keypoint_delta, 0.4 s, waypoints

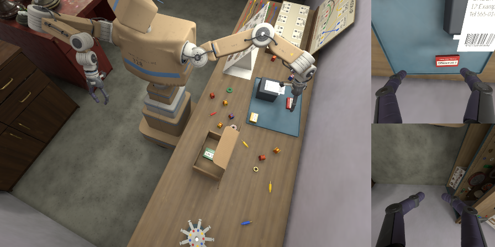R -482 829 543, -3 91 -42, 94 -11 -32, 35, tips 0 -26 146, 0 25 147. L 574 878 563, 22 97 -8, 29 1 96, 114, tips 0 66 146, 0 -65 146. Base. Camera 1785, -2 90 44, 100 3 0

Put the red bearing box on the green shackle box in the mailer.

R500500500504500499495501501t500501500i500500500 L539537530504498508508501497t500501500i500500500 B500500500
